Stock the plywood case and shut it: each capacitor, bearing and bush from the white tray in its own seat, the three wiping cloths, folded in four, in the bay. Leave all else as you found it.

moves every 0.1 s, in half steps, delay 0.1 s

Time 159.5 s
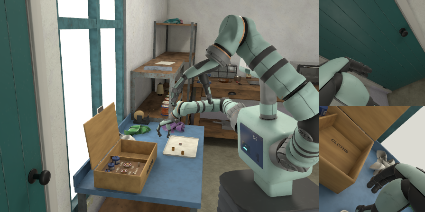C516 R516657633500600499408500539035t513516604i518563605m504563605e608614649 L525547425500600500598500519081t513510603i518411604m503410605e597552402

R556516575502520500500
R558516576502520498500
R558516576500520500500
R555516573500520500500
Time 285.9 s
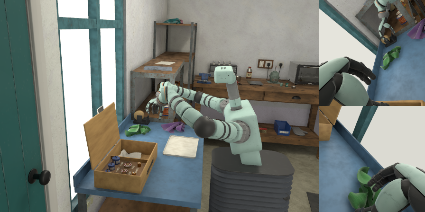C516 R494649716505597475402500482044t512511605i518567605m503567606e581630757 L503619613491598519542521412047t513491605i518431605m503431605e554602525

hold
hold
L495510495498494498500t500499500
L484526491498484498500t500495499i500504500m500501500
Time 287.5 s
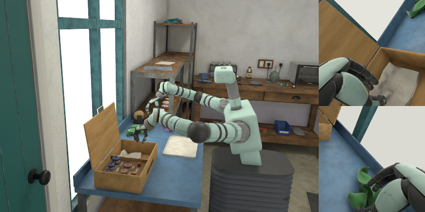C516 R494649716505597475402500482044t512511605i518567605m503567606e581629757 L479656600492600504590509457018t513476605i518445605m503446605e548609528

L467558488498482500500t499496500i500504500m500505500
L467558490498486500500t499496500i500504500m500504500
L471558489500488500500t500498500i500501500m500501500
L476558491500490500500t501491497i500506498m500503499
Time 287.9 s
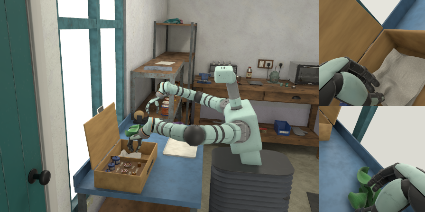C516 R494649716505597475402500482044t512511605i518567605m503567606e581629757 L471669597493600503594508467009t513472605i518450605m503451605e544616531

L484554493500494502500t500498500i500502500m500501500
L493548497500496502500t500495498i500503499m500502499
L500536500t501490497i499506498m500503499
L502524500t500502501i500500501m500500501
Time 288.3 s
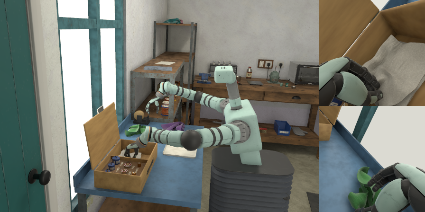C516 R494649716505597475402500482044t512511605i518567605m503567606e581629757 L468680597492600503595508471000t513465603i518454604m503453604e542621533

L502510500t500499500i500501500m500501500
Lt501493497i500505498m500503499
Lt500504501i500498500m500499500
Li500497501
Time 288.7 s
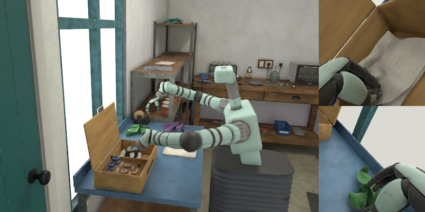C516 R494649716505597475402500482044t512511605i518567605m503567606e581629757 L468682597492600502595508470000t513464602i517455604m503455604e541622533

hold
L504498499
L504500499
L502500500
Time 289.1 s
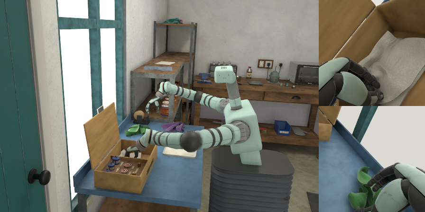C516 R494649716505597475402500482044t512511605i518567605m503567606e581629757 L469683597492600502595508470005t513470604i517452605m503452605e542622533

L500500500
L502500500
L502500500
L502500500
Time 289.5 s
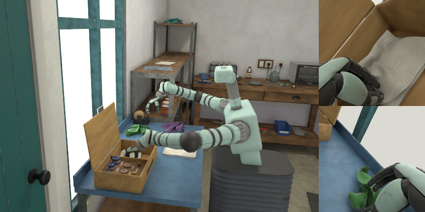C516 R494649716505597475402500482044t512511605i518567605m503567606e581629757 L468683597492600502595508470005t513470604i517452605m503452605e541623533

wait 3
L502500500m500499501
Lt499500500
hold
L504502499
L507502496
L511500494t500500501
L513502493t500501501
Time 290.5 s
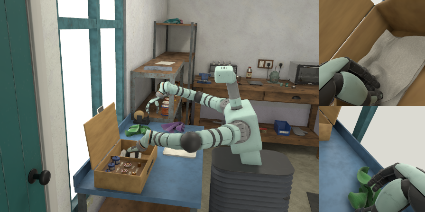C516 R494649716505597475402500482044t512511605i518567605m503567606e581629757 L469683596492600502595509470004t513468604i517452605m503451606e542623532

L513502493t500502501
L513502493t500504501
L513502493
L513502491t499505501m500501499
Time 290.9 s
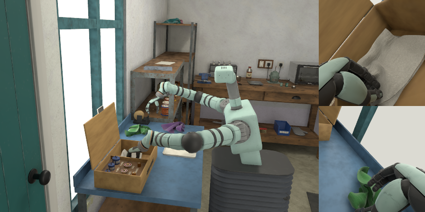C516 R494649716505597475402500482044t512511605i518567605m503567606e581629757 L472683595492600503595509470003t513467604i517452605m503450606e543622531

L513502491t499506501
L513500493m500501499
L511500494t499508502m500501500
hold
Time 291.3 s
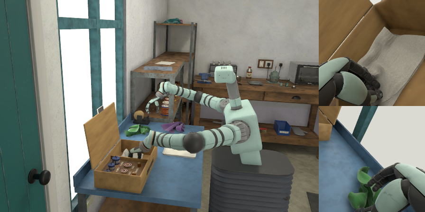C516 R494649716505597475402500482044t512511605i518567605m503567606e581629757 L473683594492600503595509470003t513468604i517452605m503452605e544622529

hold
Lt499507501
Lt499507501m500499500
L504492499
L504474499
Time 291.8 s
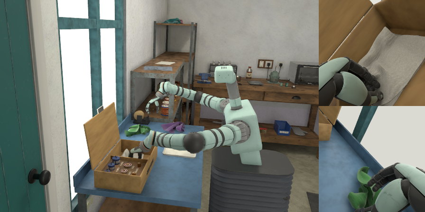C516 R494649716505597475402500482044t512511605i518567605m503567606e581629757 L474683594492600503595508471007t512472605i517452605m503452605e545622529

L504452499500502500500t500505501i500499500
L508434500t501498500
L515424503500506502500t501499499i500496500m500496500
L524424509500514502500
